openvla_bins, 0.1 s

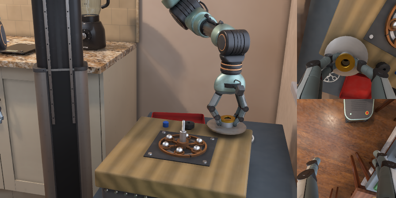R -446 47 933, -1 94 33, 99 -5 16, 126, tips 0 -75 146, 12 74 147, -12 74 147. L 232 63 1127, -1 95 33, -99 3 -14, 27, tips 0 22 145, 12 -22 146, -12 -21 146. Base. Camera 561, 1 -94 -33

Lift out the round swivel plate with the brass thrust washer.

128 128 128 128 128 128 255 128 128 128 128 128 128 128 128 128 128 131 128 128 128 128 25 128 128 128 128 128 128 128 128 128 128 128 128
